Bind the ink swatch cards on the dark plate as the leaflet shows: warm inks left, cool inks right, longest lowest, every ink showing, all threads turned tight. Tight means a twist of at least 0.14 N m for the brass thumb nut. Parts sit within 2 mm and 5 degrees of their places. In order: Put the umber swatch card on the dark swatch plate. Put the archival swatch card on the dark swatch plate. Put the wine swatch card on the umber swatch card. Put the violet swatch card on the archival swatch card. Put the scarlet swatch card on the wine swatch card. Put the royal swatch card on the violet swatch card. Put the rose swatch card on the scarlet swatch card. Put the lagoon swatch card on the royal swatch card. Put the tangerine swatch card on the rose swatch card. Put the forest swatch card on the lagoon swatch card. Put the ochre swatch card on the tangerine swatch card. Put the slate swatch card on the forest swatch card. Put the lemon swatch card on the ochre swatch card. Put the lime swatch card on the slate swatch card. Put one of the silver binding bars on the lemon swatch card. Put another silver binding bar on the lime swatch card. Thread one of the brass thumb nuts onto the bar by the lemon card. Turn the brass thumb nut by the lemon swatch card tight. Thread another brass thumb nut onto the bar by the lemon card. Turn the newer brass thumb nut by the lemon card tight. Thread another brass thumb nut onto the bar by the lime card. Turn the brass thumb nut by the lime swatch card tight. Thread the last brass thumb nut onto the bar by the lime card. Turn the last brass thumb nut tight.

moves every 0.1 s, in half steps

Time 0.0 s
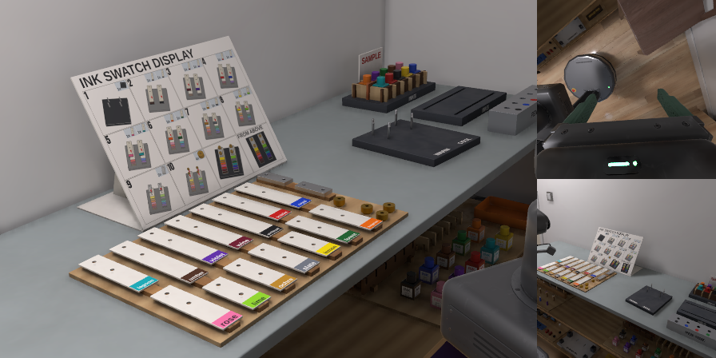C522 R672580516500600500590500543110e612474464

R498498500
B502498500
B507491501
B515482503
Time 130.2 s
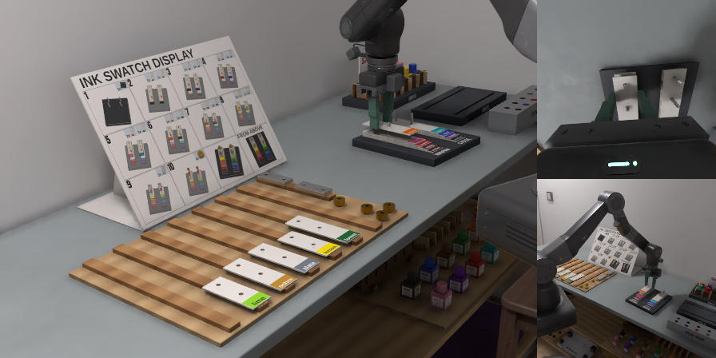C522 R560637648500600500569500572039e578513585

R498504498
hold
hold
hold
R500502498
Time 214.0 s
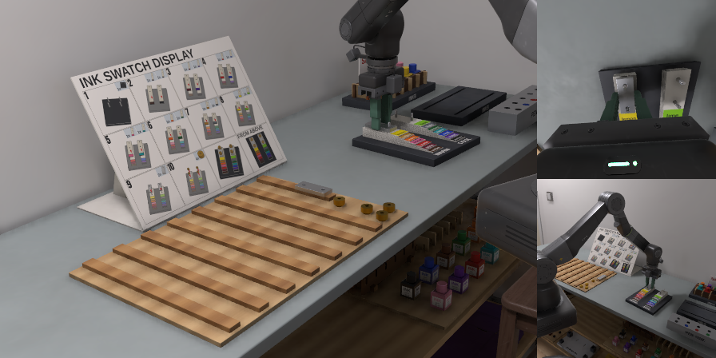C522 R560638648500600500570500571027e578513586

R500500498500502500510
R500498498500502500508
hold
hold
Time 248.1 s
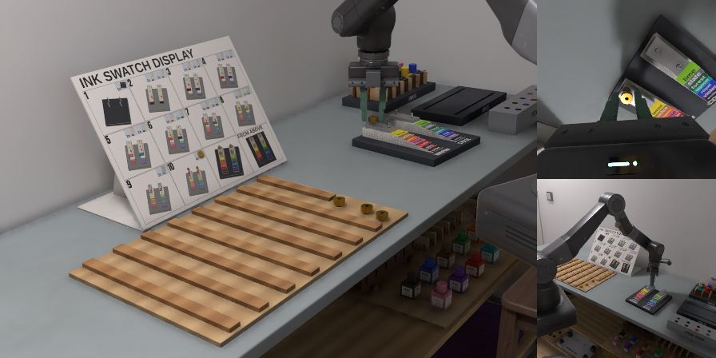C522 R556635652500600500600500497027e576514586

R500498498500396500500
R500500498500396500500
R500500500500396500500
R500498500502396500500
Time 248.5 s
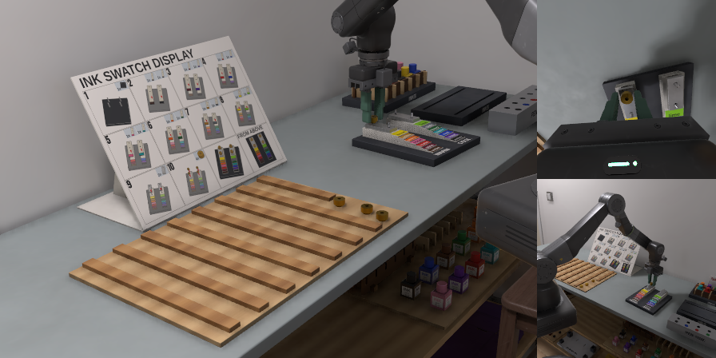C522 R556635652500600500573500568027e576515586

R500498498502396500500
R502498498500396500500
R502498498500396500500
R500498498500396500500
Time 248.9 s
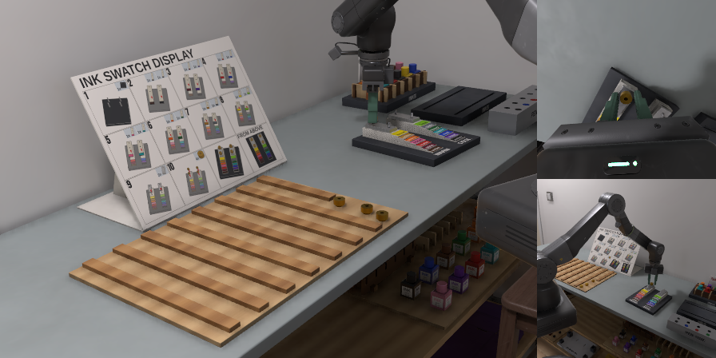C522 R556635652500600500504500600027e576514586

R500498498500396500500
R500498498500396500500
R500498498502396500500
R500498498502396500500
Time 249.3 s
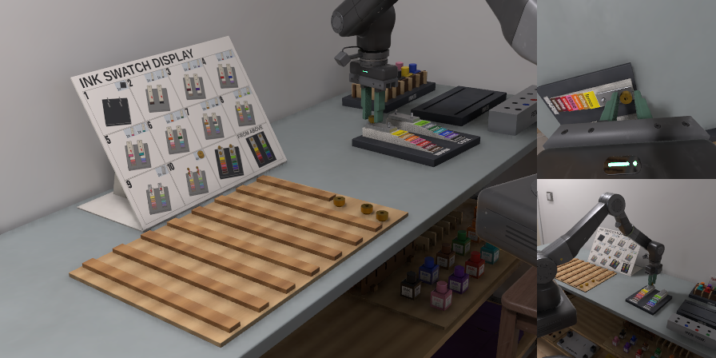C522 R556635652500600500433500574027e576514586

R500498498500396500500
R502500500500396500500
R502500500500396500500
R500498498500396500500
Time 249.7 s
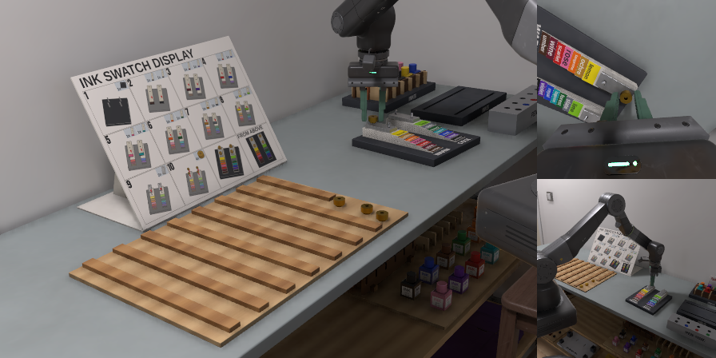C522 R556635652500600500400500505027e576515586

R500498498500420500500
R500498498502460500500
hold
hold
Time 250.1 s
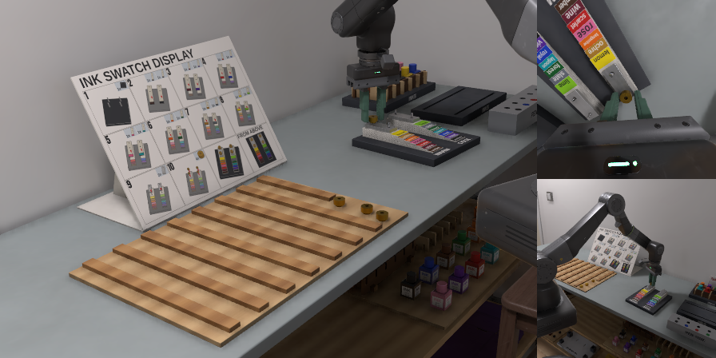C522 R556635652500600500405500468027e576514586

hold
R500498498500502500473
hold
hold
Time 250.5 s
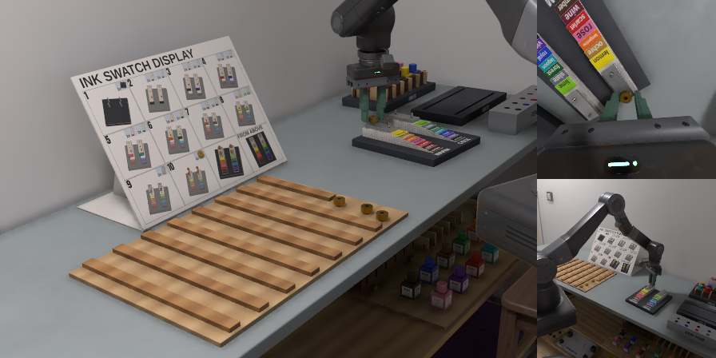C522 R556635652500600500405500469022e576514586

hold
hold
hold
R500500498500522500500
R500500498500564502500
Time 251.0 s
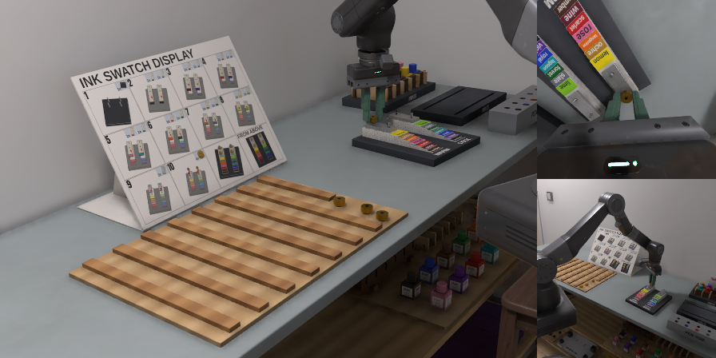C522 R556635652500600500403500475021e576514586

R500500498500594502500
R500500498500602500500
R500500498500604500500
R498500498500604500500
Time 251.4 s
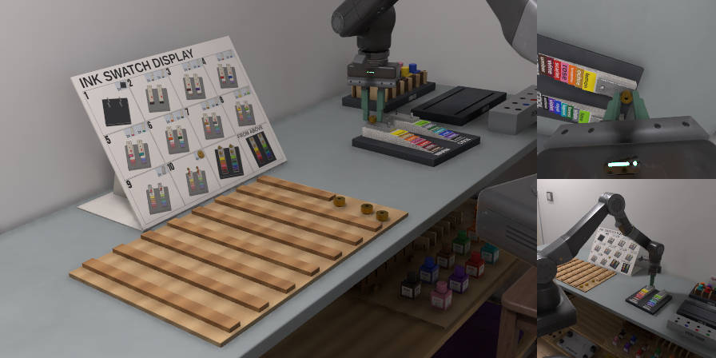C522 R556635652500600500411500546021e576514586

R498500498500604500500
R498500500500604500500
R498500500500604500500
R498500500500604502500
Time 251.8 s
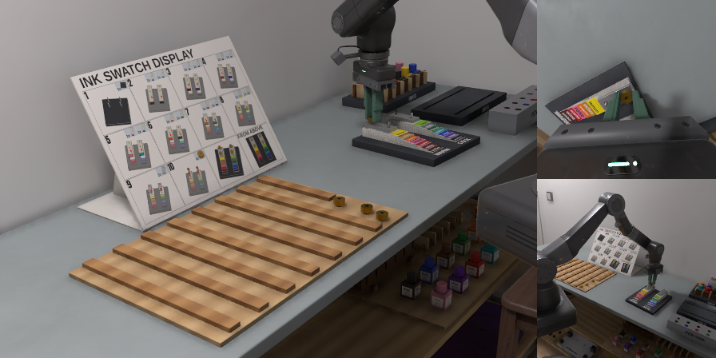C522 R556635652500600500470500595021e576515586

R498500500500604502500
R498500500500604500500
R498500500500604500500
R498500500500604500500
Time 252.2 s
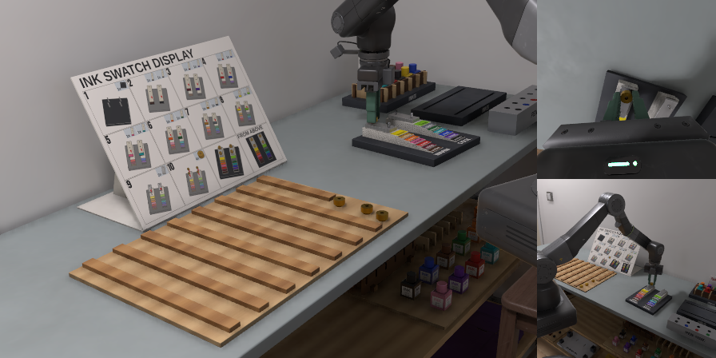C522 R556635652500600500545500589021e576515586

R498500500502604500500
R498500500502604500500
R498500502502604502500
R500500502502604502500
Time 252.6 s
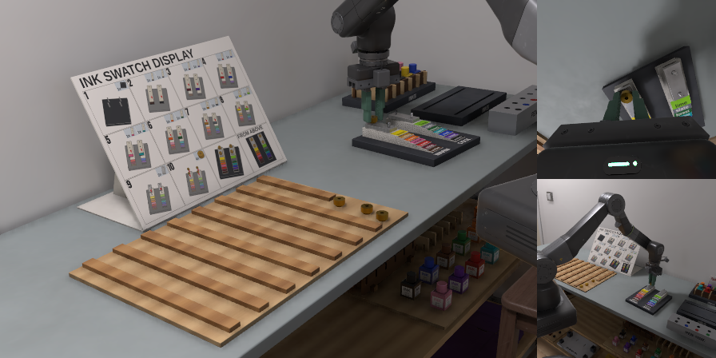C522 R556635652500600500595500532021e576515586

R500500502502604500500
R500500502500604500500
R500500502500604500500
R500500502502604500500
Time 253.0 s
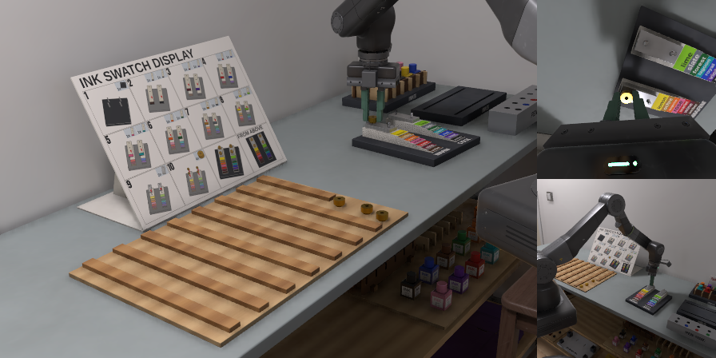C522 R556635652500600499590500456021e576515586

R500500500502604500500
R500500500502604500500
R500500500502604500500
R500500500500604500500
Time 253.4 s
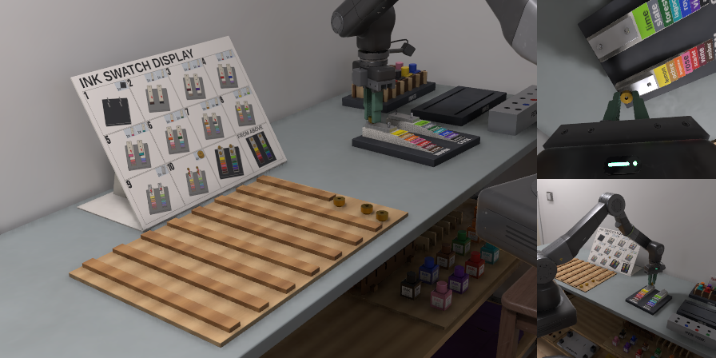C522 R556635652500600500533500406021e576515586

R500500500500604500500
R500500500500604500500
R500500500500604500500
R500500500500604500500
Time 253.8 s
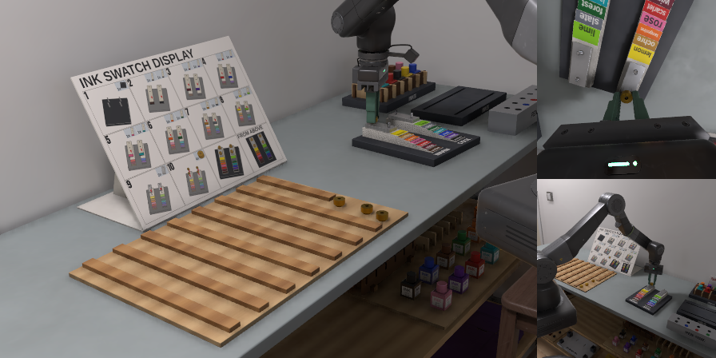C522 R556635652500600500457500410021e576515586

R500500500500582500510
R500500500500540500506
hold
hold
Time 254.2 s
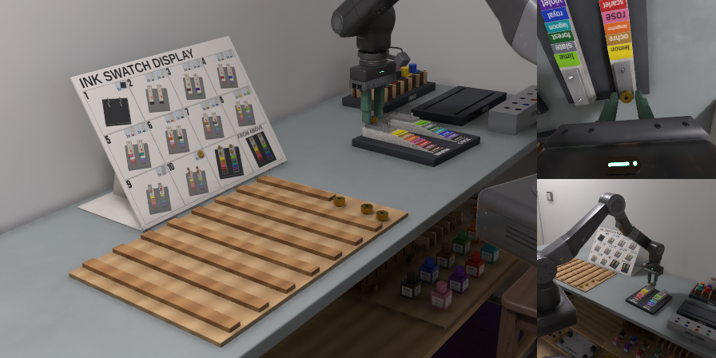C522 R556635652500600500427500432031e576515586

R502498498500476500500
R503498496500436500500
R500498498502406500500
R500498498502396500500
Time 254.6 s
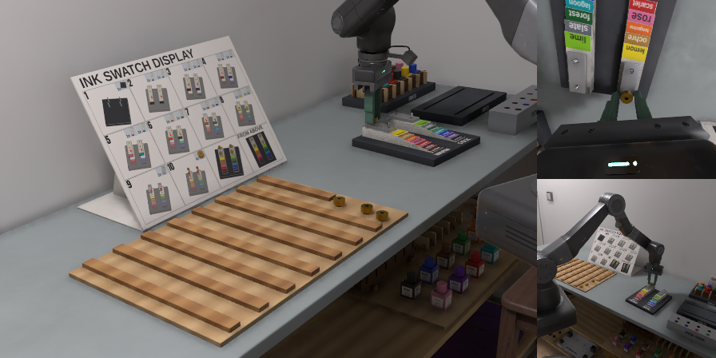C522 R556635652500600500461500408027e576515586

R500498498500396500500
R500498498500396500500
R502500498500396500500
R502498498500396500500
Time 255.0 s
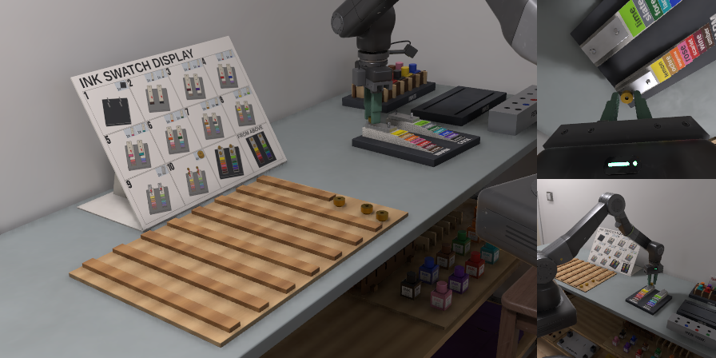C522 R556635652500600500527500404027e576515586

R500498500500396500500
R500498500500396500500
R500500498500396500500
R500498498500396500500
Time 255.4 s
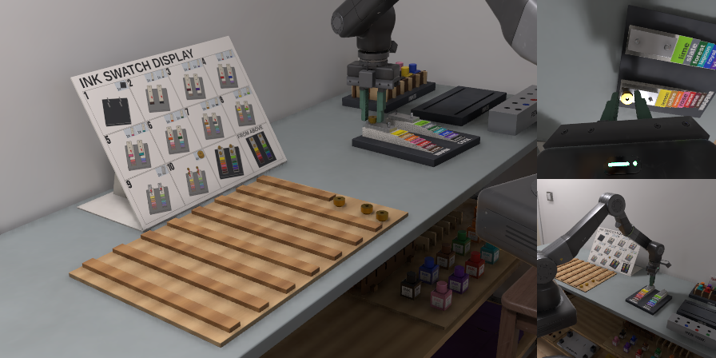C522 R556635652500600500592500460027e576515586

R500498498500396500500
R500498498500396500500
R502500498500396500500
R502498498500396500500
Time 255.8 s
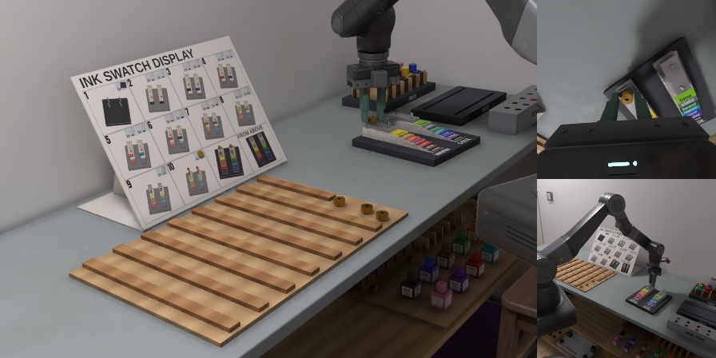C522 R556635652500600500593500536027e576515586

R500498498502398500500
R500498498502398500500
R500498498500396500500
R500498500500396500500
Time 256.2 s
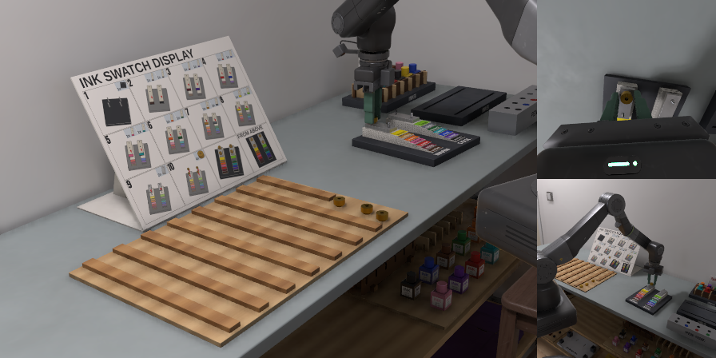C522 R556635652500600500542500591027e576515586

R500500498500396500500
R502500498500396500500
R502498498500396500500
R500498498502396500500
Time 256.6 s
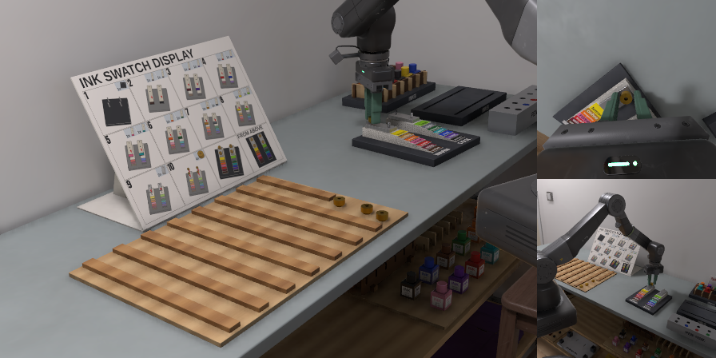C522 R556635652500600499466500594027e576515586

R500498498502396500500
R500498498500396500500
R500498500500396500500
R500498500500396500500
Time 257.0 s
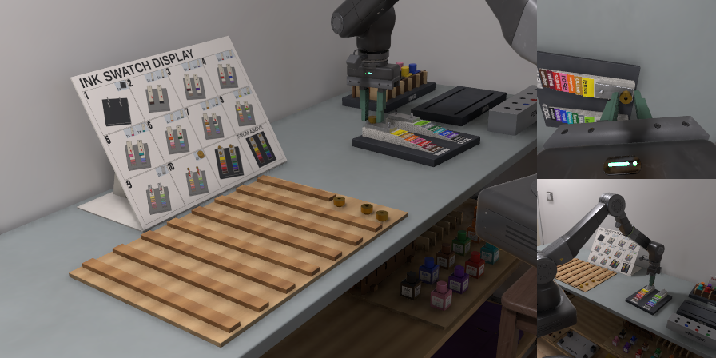C522 R556635652500600500410500543027e576515586

R500498498502396500500
R500498498502396500500
R502498498500420500500
R502500498500462500500
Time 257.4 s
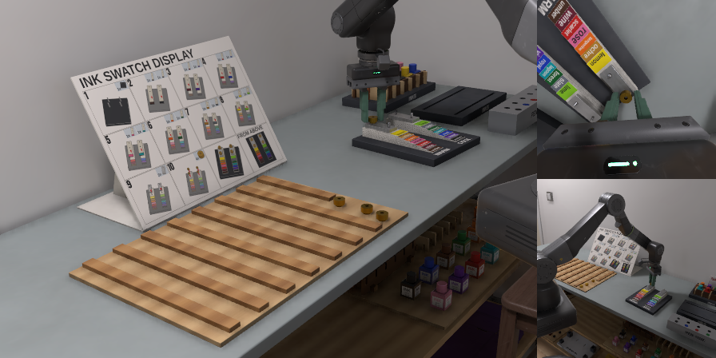C522 R556635652500600500402500478027e576515586

R500500498500490500500
R500498498
hold
R500498498500500500473
R500498498
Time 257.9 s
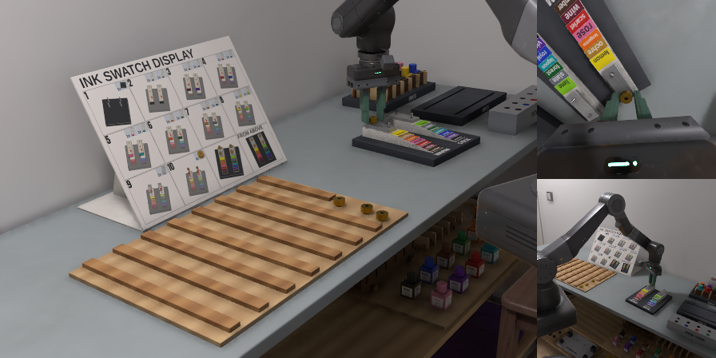C522 R556635652500600500405500469027e576515586

hold
hold
hold
hold
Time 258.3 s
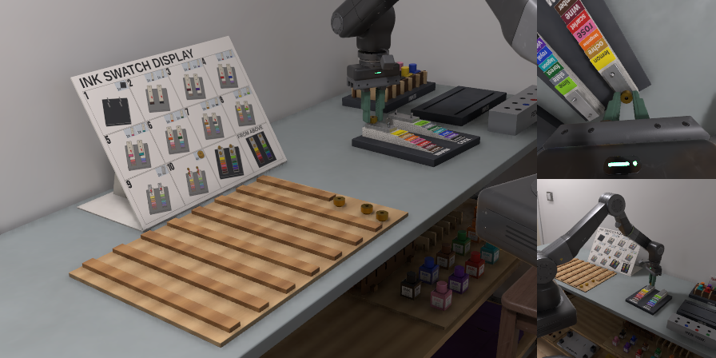C522 R556635652500600500405500469021e576515586

R500498498500524500500
R500498498500566500500
R500498498500594500500
R500500498500602500500
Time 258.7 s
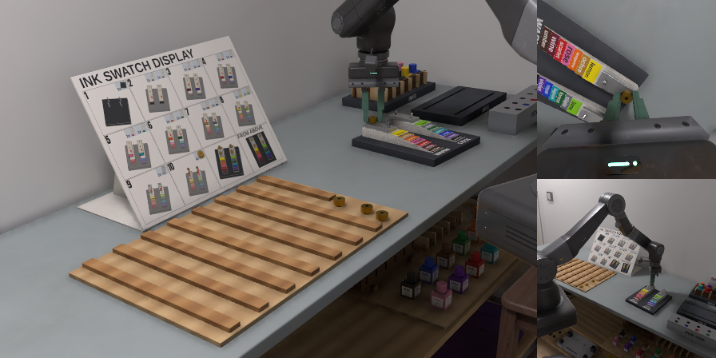C522 R556635652500600500402500519021e576515586

R500500498500604500500
R500500498500604500500
R500500500500604500500
R498500500500604500500
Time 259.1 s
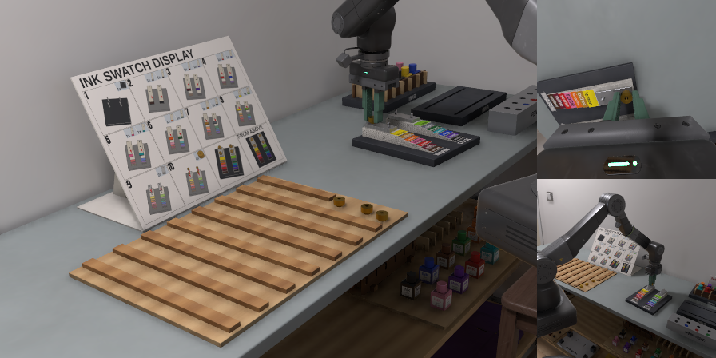C522 R556635652500600500436500577021e576515586

R498500500500604500500
R498500500500604500500
R498500500500604500500
R498500500500604500500
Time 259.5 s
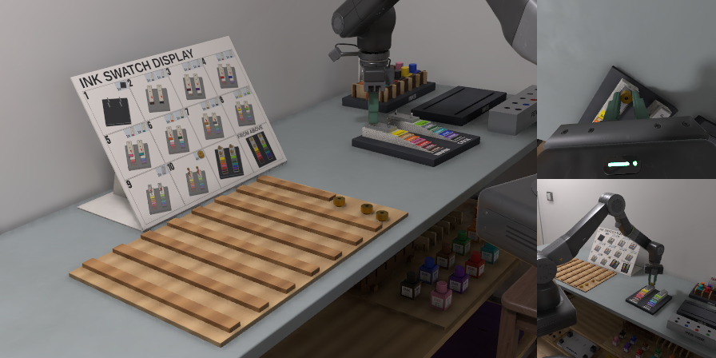C522 R556635652500600500518500598021e576515586

R498500500500604500500
R498500500500604500500
R498500500500604500500
R500500500502604500500
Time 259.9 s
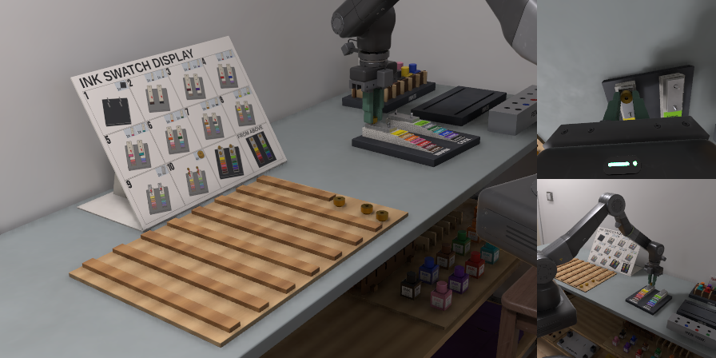C522 R556635652500600500576500565021e576515586

R500500502502604500500
R500500502500604500500
R500500502500604500500
R500500502502604500500
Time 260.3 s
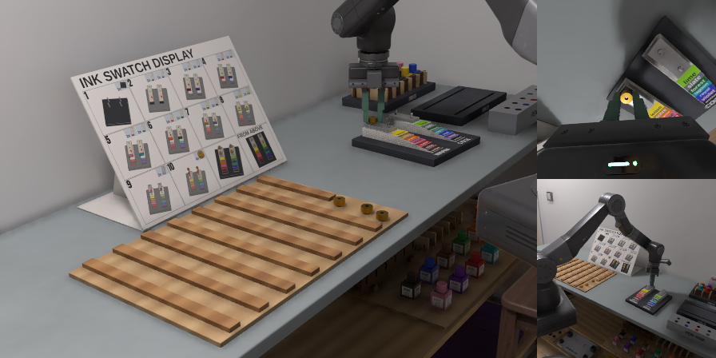C522 R556635652500600499599500483021e576515586

R500500502502604500500
R500500502502604500500
R500500500500604500500
R500500500500604500500
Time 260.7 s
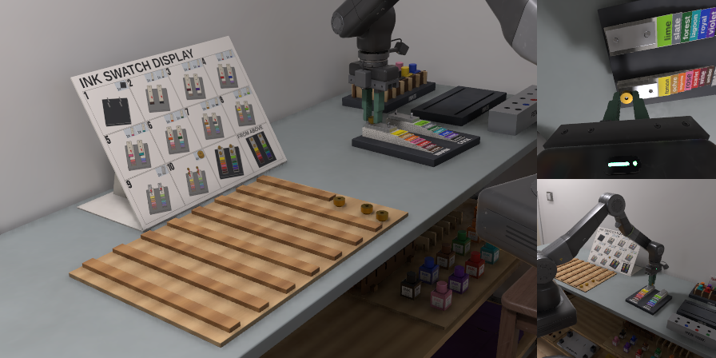C522 R556635652500600500558500419021e576515586

R500500500500604500500
R500500500500604500500
R502500500500604500500
R502500500500604500500
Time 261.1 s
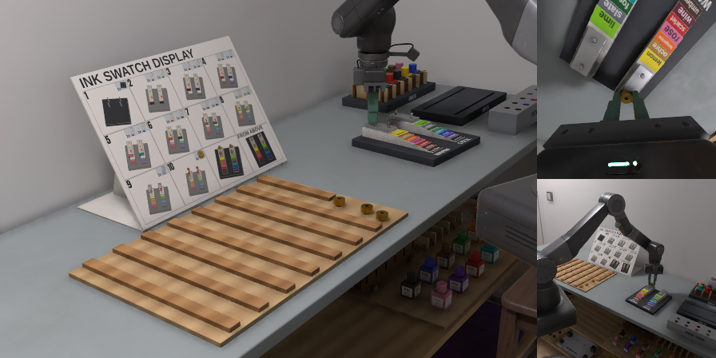C522 R556635652499600500484500401021e576515586

R502500500500604500500
R500500500500604500500
R500500500500580500510
R500500500500540500506
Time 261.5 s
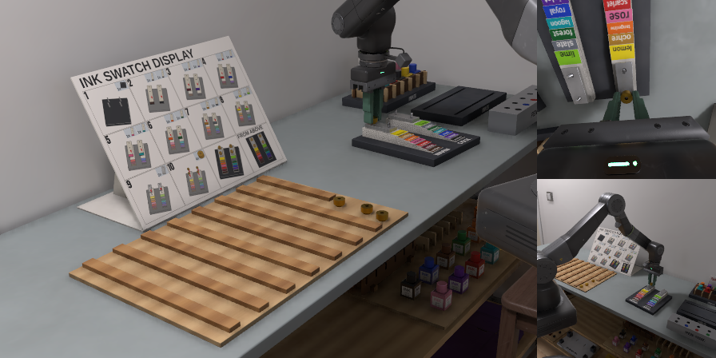C522 R556635652500600500428500431024e576515586

hold
hold
R503498496500476500500
R503498496500434500500
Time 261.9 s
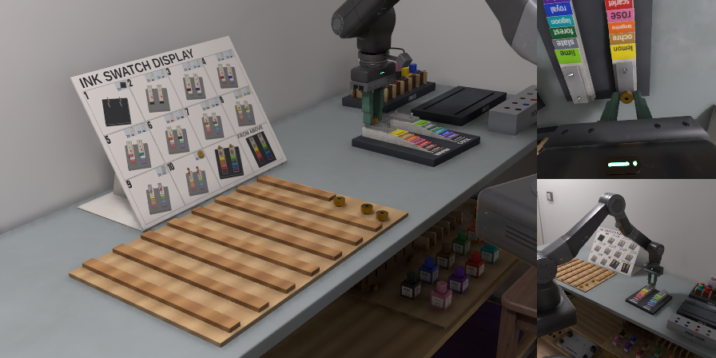C522 R556636652500600500436500423027e576515586

R500498498500406500500
R500498500500396500500
R500498498500396500500
R500498498500396500500
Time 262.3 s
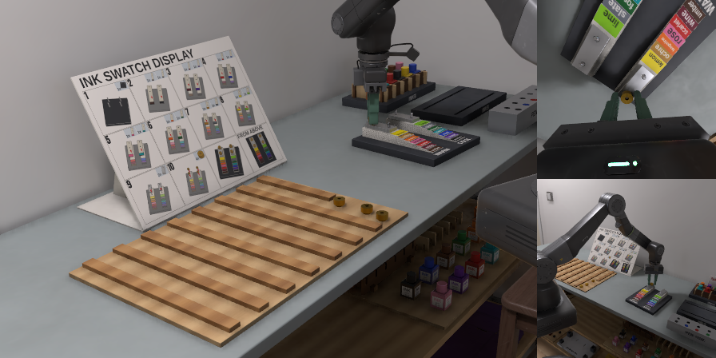C522 R556636652500600500508500400027e576515586

R500498498500396500500
R500498498500396500500
R500498498500396500500
R500498498500396500500
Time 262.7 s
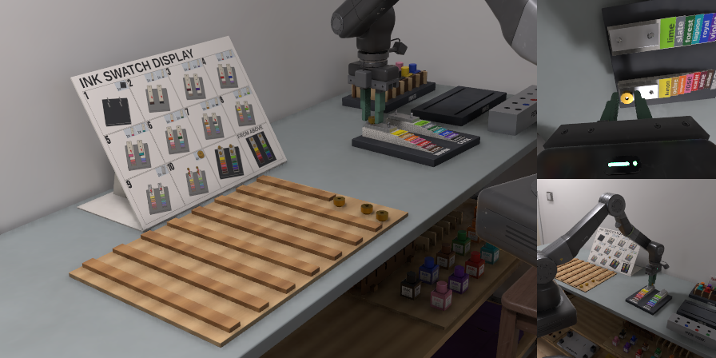C522 R556635652500600500576500435027e576515586

R502498500500396500500
R502498500500396500500
R500498498500396500500
R500498498500396500500
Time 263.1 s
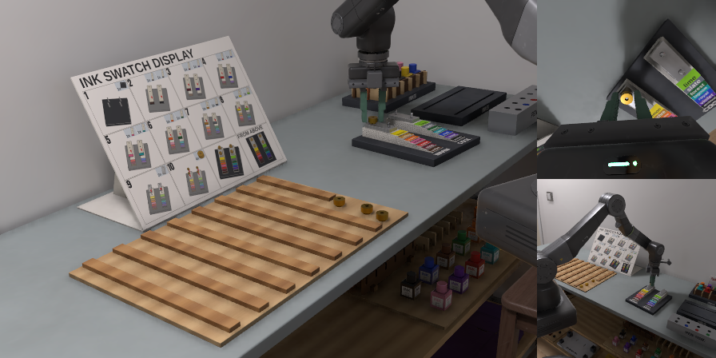C522 R556635652500600500600500507027e576515586

R500498498500396500500
R502500498500396500500
R500500498500396500500
R500498498500396500500
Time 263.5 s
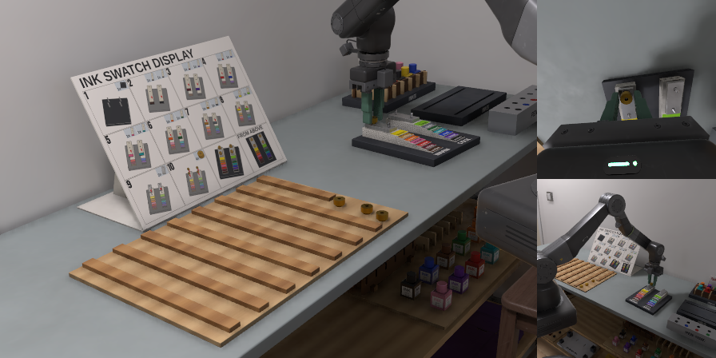C522 R556636652500600500566500575027e576515586

R500498498500396500500
R500498498500396500500
R500498498500396500500
R500498498502396500500
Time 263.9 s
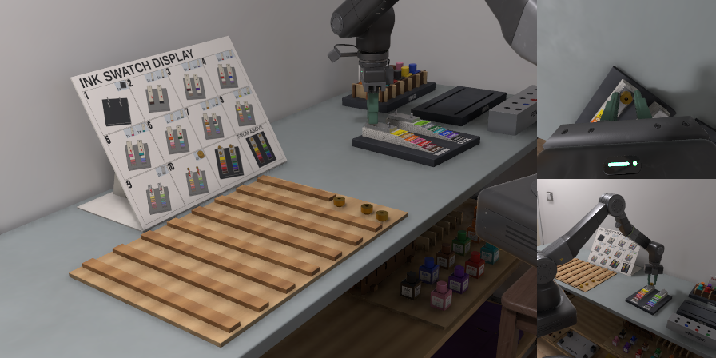C522 R556635652500600500494500600027e576515586

R502498498502396500500
R502498498500396500500
R500498500500396500500
R500498500500396500500
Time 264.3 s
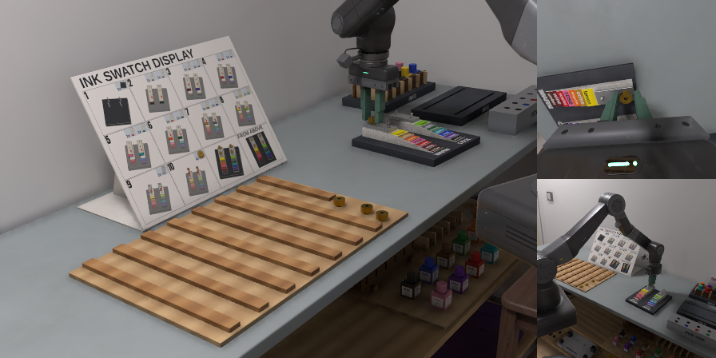C522 R556635652500600500432500574027e576515586

R500498498500396500500
R500498498500396500500
R500498498500396500500
R502498498500396500500
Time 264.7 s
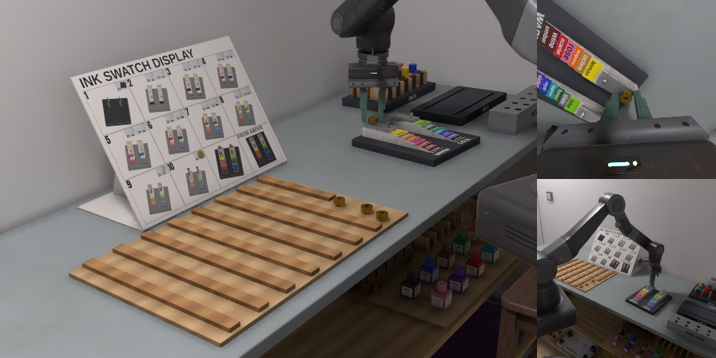C522 R556635652500600500400500495027e576515586

R502498498500420500500
R500498498500462500500
hold
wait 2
R502498500500500500473
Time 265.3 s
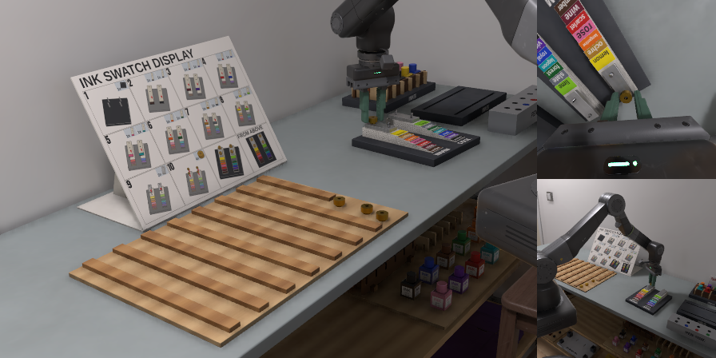C522 R556635652500600500405500469027e576515586

hold
hold
R500500498
hold
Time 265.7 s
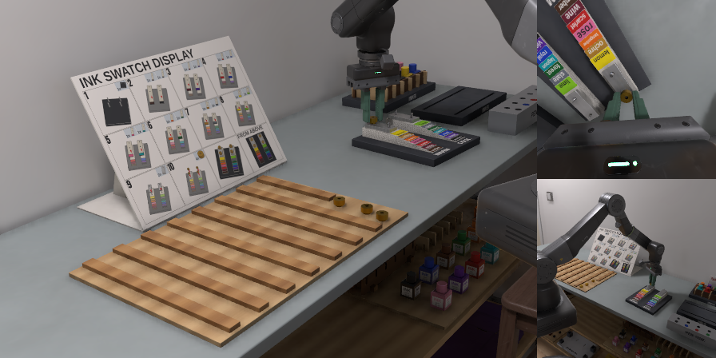C522 R556635652500600500405500469021e576515586

hold
R500500498500524500500
R500500498500564500500
R500500498502594500500
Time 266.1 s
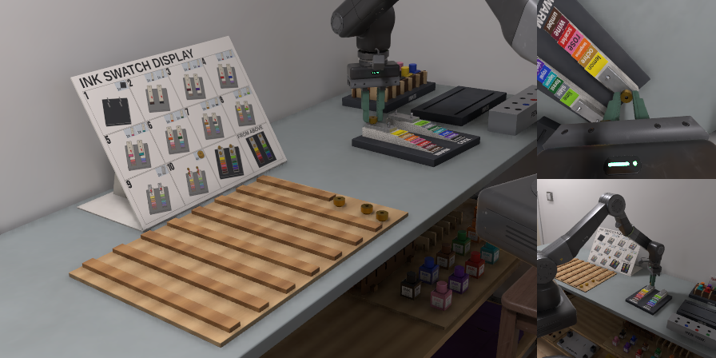C522 R556635653500600500400500490021e576515586

R500500498502602500500
R500500498500604500500
R498500498500604502500
R498500498500604502500
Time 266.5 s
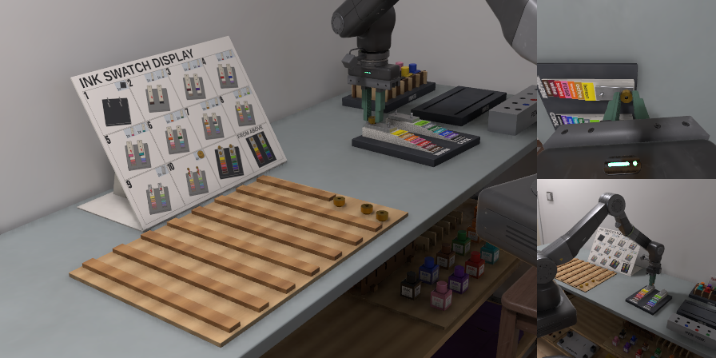C522 R556635652500600500429500570021e576515586

R498500498500604500500
R498500498500604500500
R498500500500604500500
R498500500500604500500
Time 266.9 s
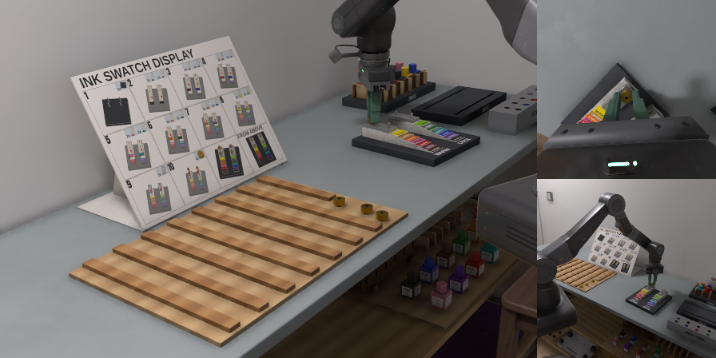C522 R556635652500600500498500600021e576515586

R498502500502604500500
R498502500502604502500
R498502502502604502500
R498502502500604500500
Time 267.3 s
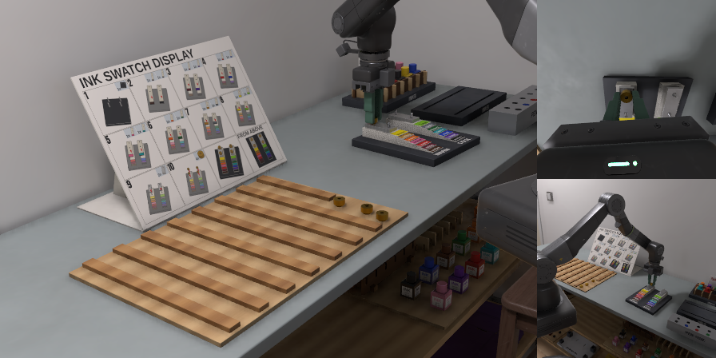C522 R556635652500600500569500572021e576515586

R498502502500604500500
R498502502502604500500
R498502502502604500500
R500502502502604500500
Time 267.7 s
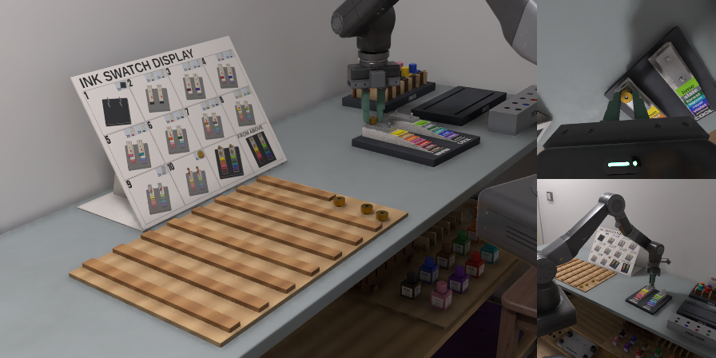C522 R556635652500600499600500503021e576515586

R500502502502604500500
R500502502502604500500
R500502502502604500500
R500502502502604500500
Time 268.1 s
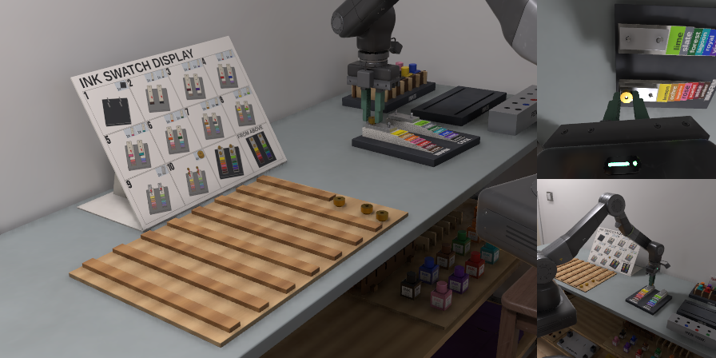C522 R556635652500600499573500432021e576515586

R502502502502604500500
R502502502500604500500
R502502500500606500500
R500502500502606498500
